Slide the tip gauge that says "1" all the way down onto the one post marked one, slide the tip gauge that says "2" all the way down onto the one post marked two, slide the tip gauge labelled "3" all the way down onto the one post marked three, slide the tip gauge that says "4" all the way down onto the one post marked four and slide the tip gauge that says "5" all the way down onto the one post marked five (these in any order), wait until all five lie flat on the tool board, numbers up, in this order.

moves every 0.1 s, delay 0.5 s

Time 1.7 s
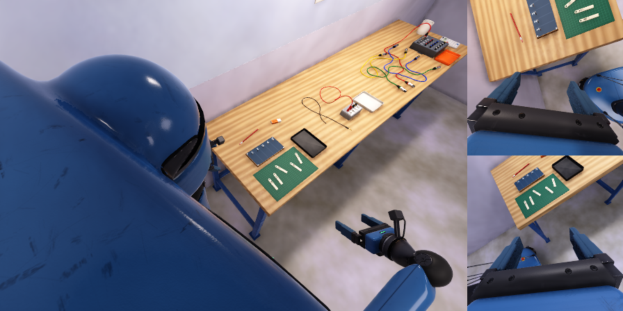C557 R599676299476571566596510525094e553652207 L482685369533588535518531407094e478652273 E551557

B518486580
B518486579
B517487577
B516488573
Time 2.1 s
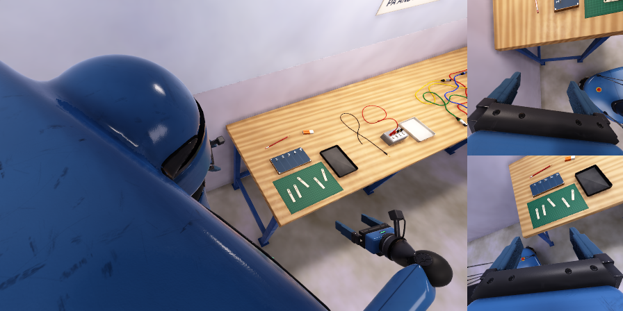C557 R599677299476571566596510525094e555651209 L482685369533588535518531407094e478652272 E551557

B516488569
B514488564
B513489559
B511491552
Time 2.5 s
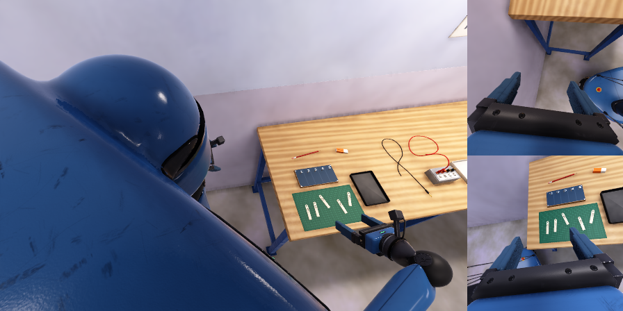C557 R599677299476571566596510525094e555651208 L482685369533588535518531407094e478652272 E551557

B510492545
B508493537
B506494530
B504496522
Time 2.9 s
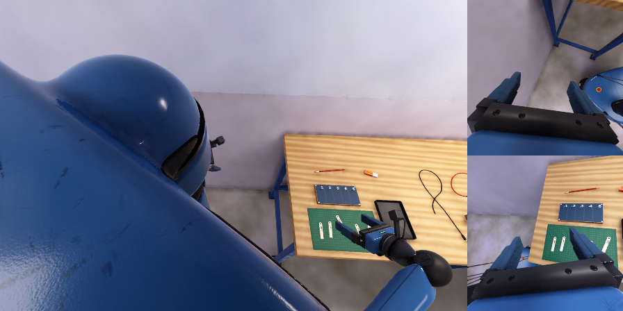C557 R599677299476571566596510525094e553651207 L482685369533588535518531407094e478652273 E551557

B503498513
hold
hold
hold
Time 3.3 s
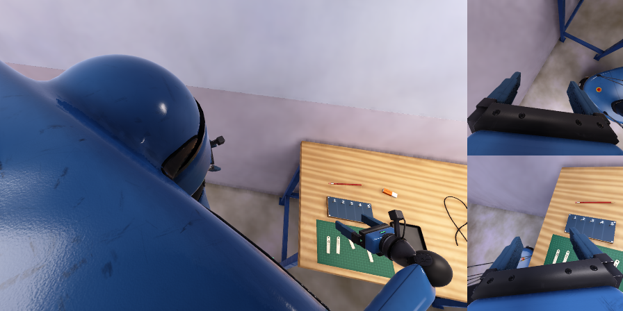C557 R599677299476571566596510525094e554651208 L482685369533588535518531407094e478652272 E551557

E491500
E469500
E437500
E404501
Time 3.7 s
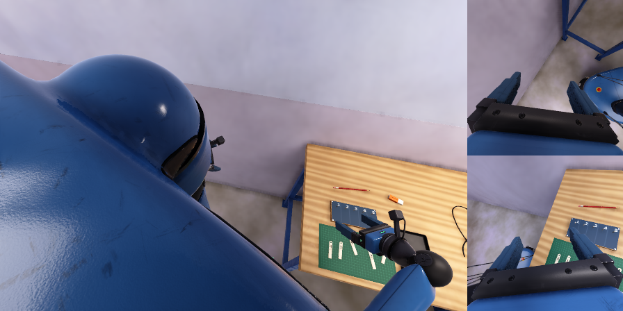C557 R599677299476571566596510525094e555652208 L482685369533588535518531407094e478652272 E551557

E377501
E362501
E360500
E370500
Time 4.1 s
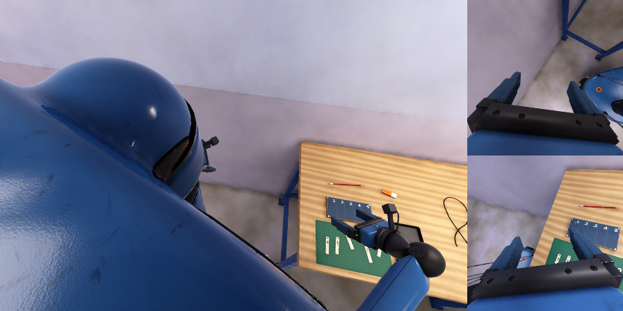C557 R594677306471571564594510531094e556652212 L472685367530588537525531408094e475652271 E547557

E392500
E425501
hold
hold
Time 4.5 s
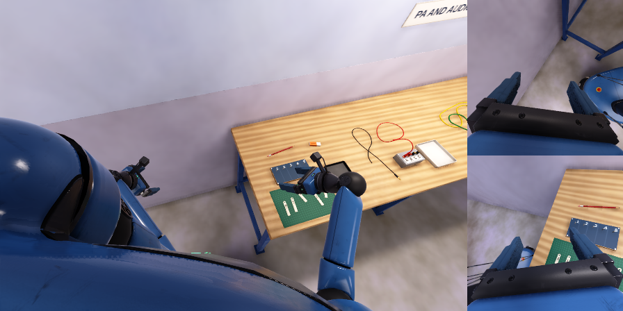C557 R536677346440571537560510579094e558651248 L400685328504588548573531438094e458652250 E512557

hold
hold
hold
hold
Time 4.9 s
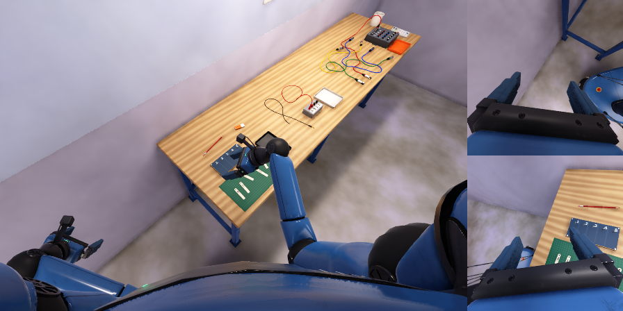C557 R490676352431571511526510596094e548651269 L372685283485588546590531470094e455652233 E490557

hold
R500501500 L500501500
R500506500e500506500 L500506500e500506500
R500513500e500514500 L500513500e500514500
R500519500e500520500 L500519500e500520500
R500523500e500521499 L500523500e501521500
R500525500e500521499 L500525500e501521500
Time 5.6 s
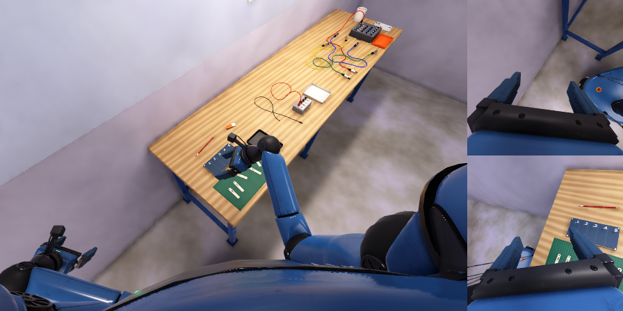C557 R488676352430571510524510597094e547651270 L371685281484588546591531472094e455652232 E489557

R500524500e500521499 L500524500e501520500
R500521500e500520500 L500521500e501520500
R500520499e500520500 L500520500e500520500
R500519500e500520500 L500519499e500520500
